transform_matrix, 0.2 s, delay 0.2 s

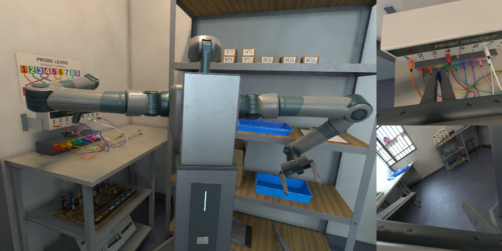R -119 -427 820, -89 31 -33, 45 66 -60, 128. L 320 709 998, 20 45 -87, 91 -41 0, 10. Base. Camera -889 128 1235, 98 -7 -20, -6 -100 4
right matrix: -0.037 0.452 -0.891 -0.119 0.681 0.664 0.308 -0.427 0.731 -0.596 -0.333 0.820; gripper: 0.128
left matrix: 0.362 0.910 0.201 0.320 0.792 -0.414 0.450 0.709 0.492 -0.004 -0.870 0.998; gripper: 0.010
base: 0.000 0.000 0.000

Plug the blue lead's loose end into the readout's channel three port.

right matrix: -0.037 0.451 -0.892 -0.118 0.681 0.664 0.308 -0.427 0.731 -0.596 -0.332 0.820
left matrix: 0.348 0.918 0.191 0.326 0.794 -0.397 0.460 0.735 0.498 -0.008 -0.867 0.983; gripper: 0.000
